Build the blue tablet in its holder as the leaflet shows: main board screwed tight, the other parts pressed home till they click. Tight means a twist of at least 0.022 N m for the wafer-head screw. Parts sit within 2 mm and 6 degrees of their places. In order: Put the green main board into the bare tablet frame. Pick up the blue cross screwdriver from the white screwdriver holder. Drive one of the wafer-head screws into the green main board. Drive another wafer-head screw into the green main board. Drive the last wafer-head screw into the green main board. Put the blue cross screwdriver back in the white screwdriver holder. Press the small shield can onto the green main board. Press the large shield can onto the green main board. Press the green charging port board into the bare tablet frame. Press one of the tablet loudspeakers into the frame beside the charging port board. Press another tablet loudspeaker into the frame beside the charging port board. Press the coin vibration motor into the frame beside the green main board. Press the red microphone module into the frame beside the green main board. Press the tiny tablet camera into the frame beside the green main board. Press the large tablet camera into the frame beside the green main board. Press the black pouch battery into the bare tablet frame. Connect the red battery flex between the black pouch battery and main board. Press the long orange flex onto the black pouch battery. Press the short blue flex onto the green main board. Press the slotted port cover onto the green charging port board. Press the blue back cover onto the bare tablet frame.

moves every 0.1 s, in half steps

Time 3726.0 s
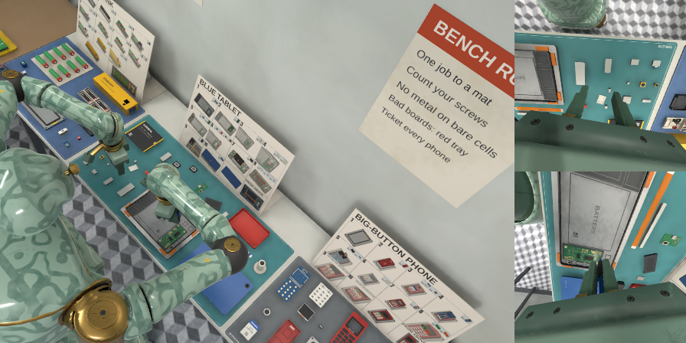C557 R482802389516599495530500595011e520738337 L431799431500600500441500580043e362738453

hold
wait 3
R500502500
R502504501
R500506500
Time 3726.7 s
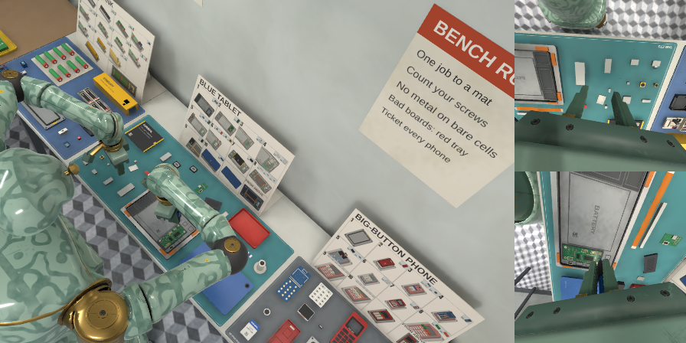C557 R482803389516599495530500595011e520738337 L431799431500600500441500580043e362738453

hold
R501502498
R501502498
hold
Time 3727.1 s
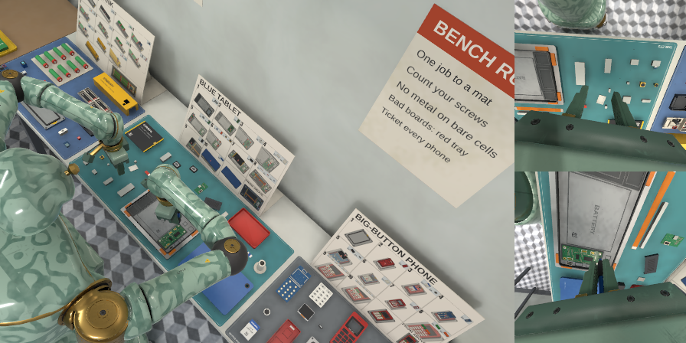C557 R482803389516599495530500595011e520739337 L431799431500600500441500580043e362738453

hold
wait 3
R500502500502544501500
R501502503502590501500
R503502503500610500500
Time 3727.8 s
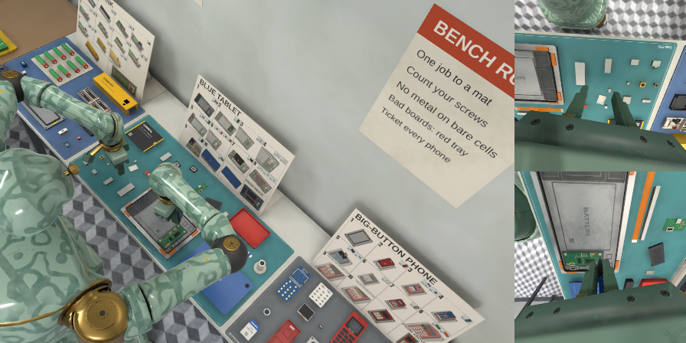C557 R482803389513599491558500582011e519737338 L431799431500600500441500580043e362738453

R504502502500610500500
R504502502501610498500
R506502501500610500500
R506502501500610500500
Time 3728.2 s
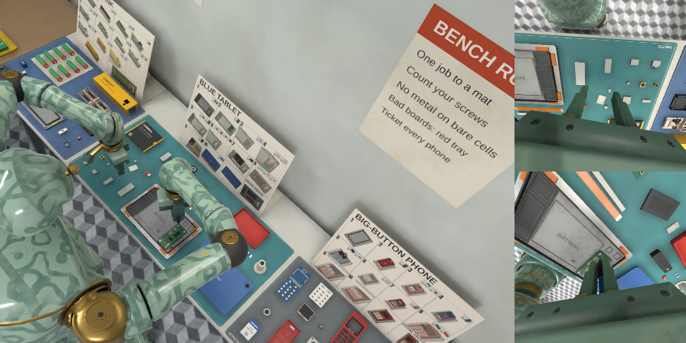C557 R483804390502599484599501515011e519732339 L431799431500600500441500580043e362738453

R505502498501610498500
R503502497501610498500
R503502497501610498500e516480477
R504502495501610498500
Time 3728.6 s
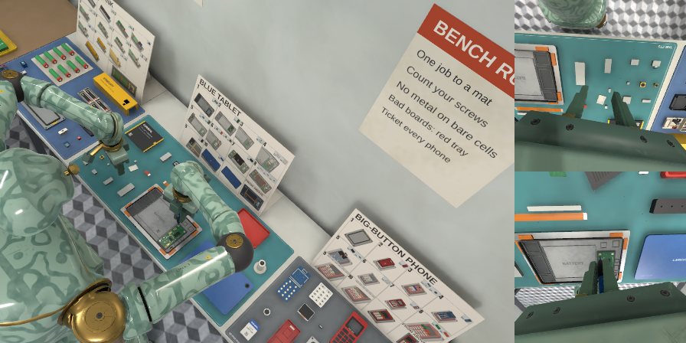C557 R484804390490599488580500439011e522729335 L431799431500600500441500580043e362738453

R503502493503610497500
R501502494502610494500
R500502496501610494500e508468486
R500502496498610495500
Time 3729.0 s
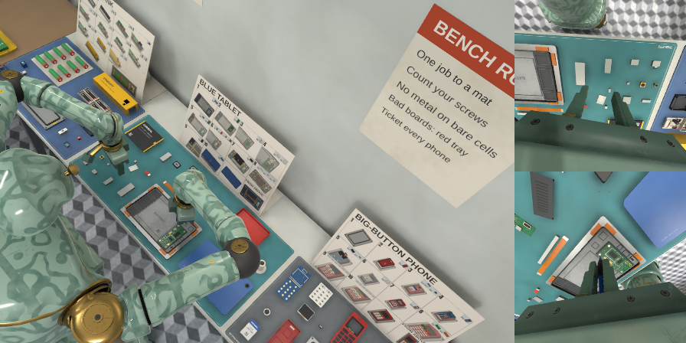C557 R484803389487599499512501401011e525723330 L431799431500600500441500580043e362738453

R500502496498610495500
R497502497498610495500
R496502498496610494500
R496502498495610496500e482462523
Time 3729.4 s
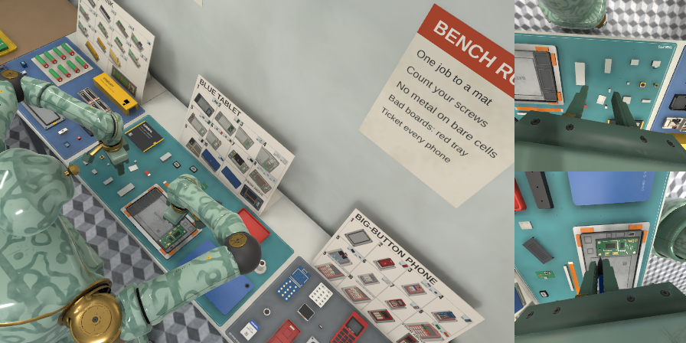C557 R484803388493600506436501423011e524716331 L431799431500600500441500580043e362738453

R498502499494610498500
R498502499494610499500
R498502499494610499500
R498502499494610499500e473470528
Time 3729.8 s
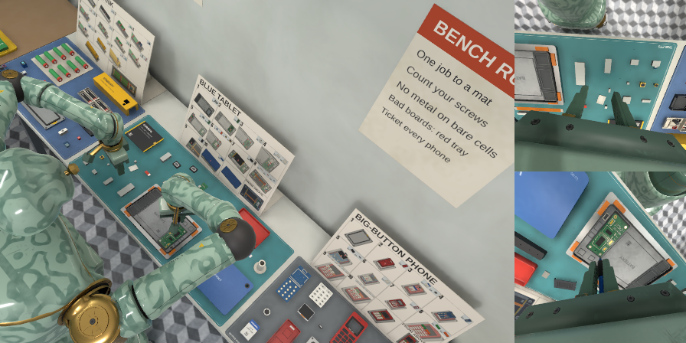C557 R484804389499600505400500492011e519709336 L431800431500600500441500580043e362738453

R500502500493610501500
R502502501494610504500e488490512
R500502500497610503500e495500507
R501502498499608502500e499502502
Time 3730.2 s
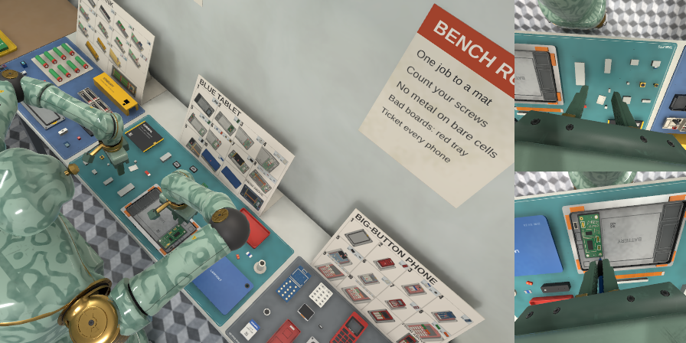C557 R484804389500600501425500567011e516706339 L431800431500600500441500580043e362738453

R501502498499608502500e500500500
R501502498499610502500e500500500
R499502497500610500500
R498502499500610500500
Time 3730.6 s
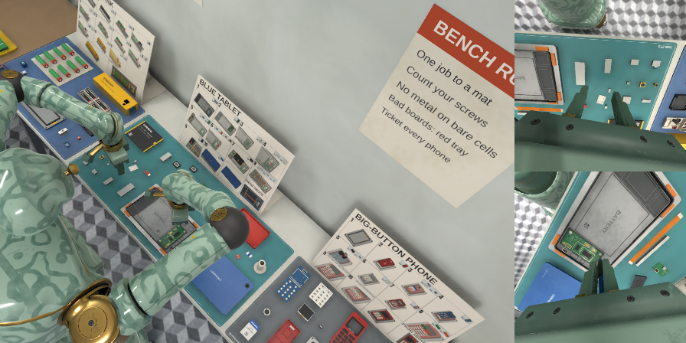C557 R484804389500600500486500599011e515704340 L431799431500600500441500580043e362738453

R498502499500602500500
R498502499500566500500
hold
hold
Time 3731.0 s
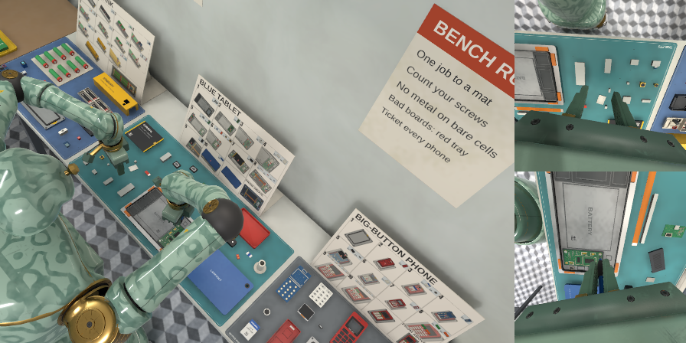C557 R484804388500600500544500590011e512700342 L431799431500600500441500580043e362738453

hold
R500496500
R500492500500492500500
R500492500500452500500
R499494502500406500500
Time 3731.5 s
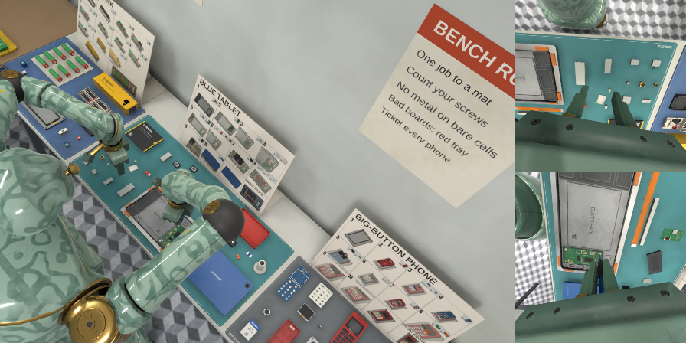C557 R484803388500600500538500592011e513701341 L431799431500600500441500580043e362738453

R499498502500384500500
R499500502500380500500
R499500502500380500500
R500498500500380500500
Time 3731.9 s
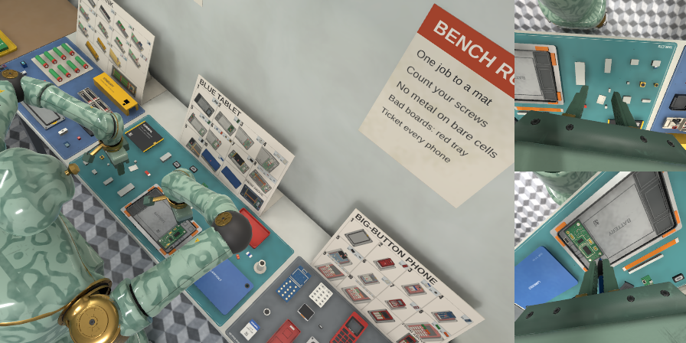C557 R484802389500600500448500585011e518708338 L431799431500600500441500580043e362738453

R498500499500380500500
R498500499500378500500
R497500501500378500500
R496500498501380498500
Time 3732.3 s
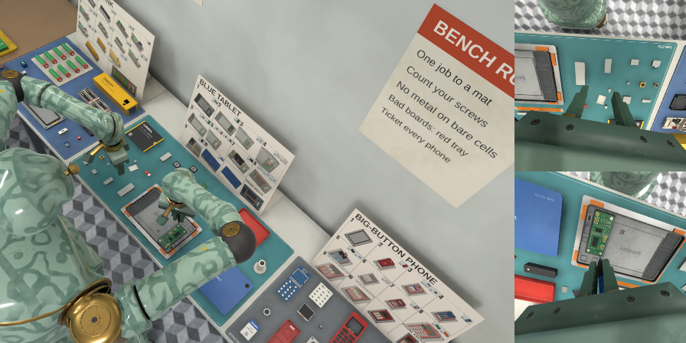C557 R484802389499600500401500513011e521716335 L431799431500600500441500580043e362738453

R496500498501380498500
R498498499500380500500
R499500497500380500500
R499500497500380500500
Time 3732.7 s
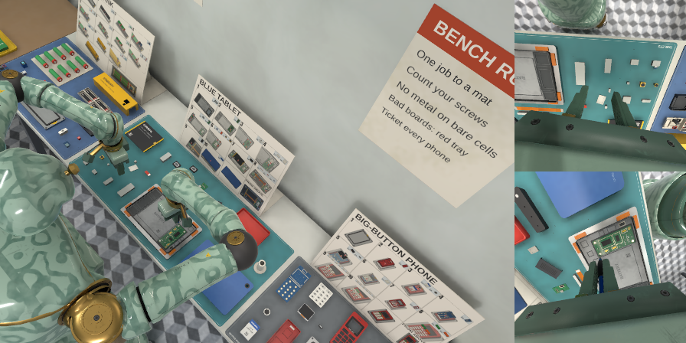C557 R483802389500600500426500433011e523722333 L431799431500600500441500580043e362738453

R499500497501378498500
R499498497501380498500
R499500497500380500500e502520494
R499500497500380500500
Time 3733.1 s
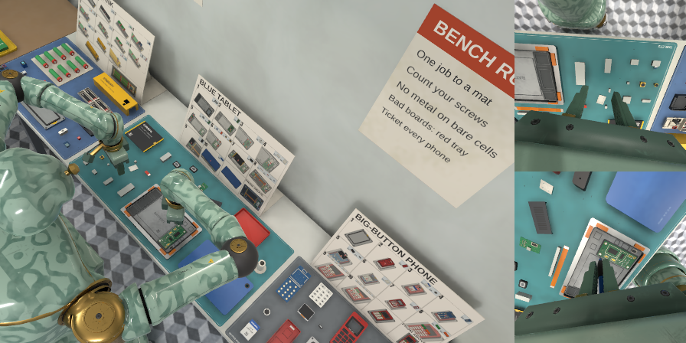C557 R483802388500600500505500400011e524727332 L431799431500600500441500580043e362738453

R501500498500380500500
R502498496501380498500
R502498496501378498500
R501500498500378500500
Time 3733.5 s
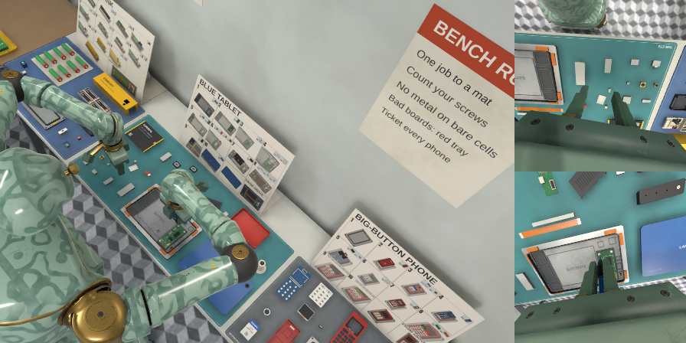C557 R483802388500600500580500440011e525732330 L431799431500600500441500580043e362738453

R501500498500380500500
R501500498500380500500
R500500500500380500500
R502500501500382500500
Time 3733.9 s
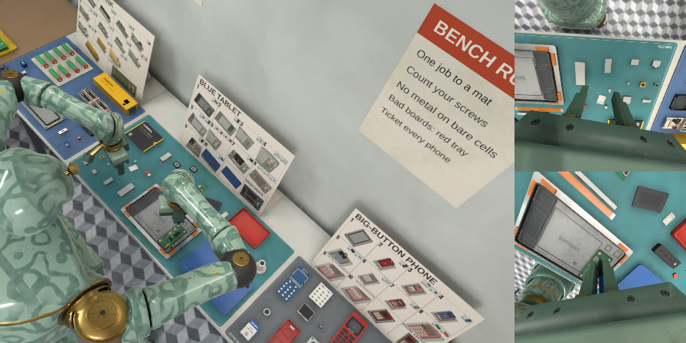C557 R484802388500600500597500524011e525738328 L431799431500600500441500580043e362738453

R502500501500392500500
R502500501500406500500
R500498500500428500500
R500498500500448500500
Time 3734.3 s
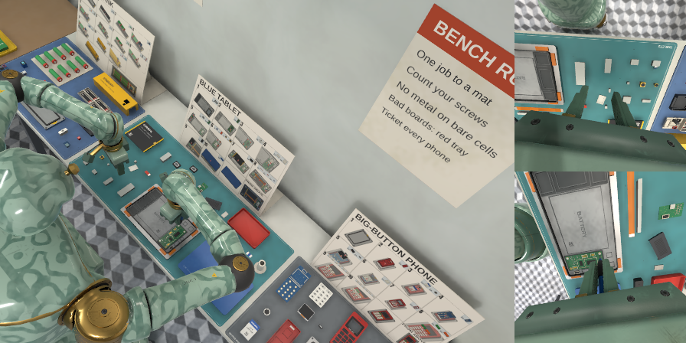C557 R484803388500600500564500577011e524742328 L431799431500600500441500580043e362738453

R500498500500472500500
hold
hold
hold
hold
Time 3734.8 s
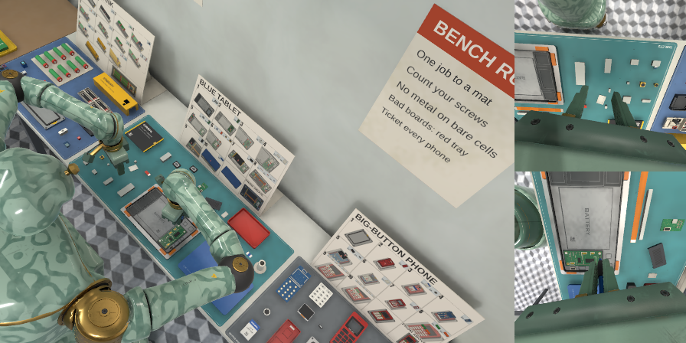C557 R484802388500600500550500587011e524743327 L431799431500600500441500580043e362738453

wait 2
R498502499
hold
R499504497
R499504497
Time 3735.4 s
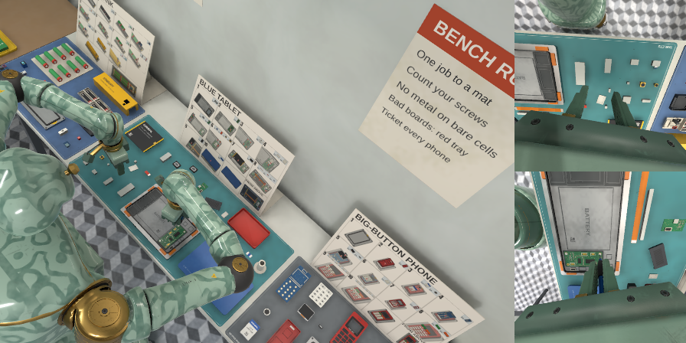C557 R484803388500600500550500587011e524743327 L431799431500600500441500580043e362738453

hold
R500500500
hold
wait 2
R498502499501548498500
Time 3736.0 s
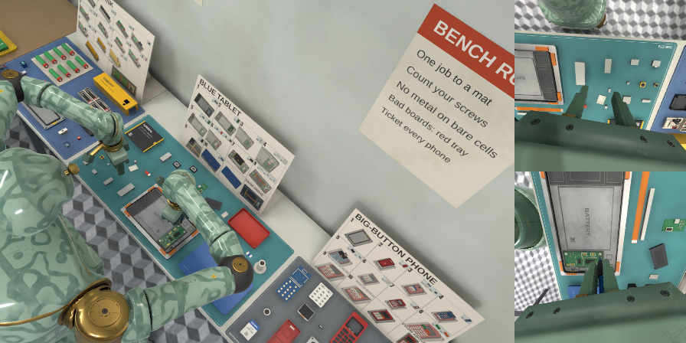C557 R484803388499600500550500587011e524744327 L431799431500600500441500580043e362738453

R496502498501596498500
R496504498500616500500
R498504499499618502500
R496502498500620500500
